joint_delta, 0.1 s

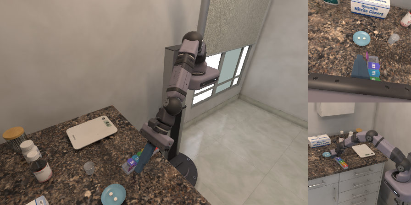R joints 60 58 75 -51 19 -111, 338 -614 53, 6 -61 -79, -99 -10 0, 0. Torso joints 912. Camera 675 -819 607, -66 53 -54, 61 79 2

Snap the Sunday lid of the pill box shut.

R510506476528508470501
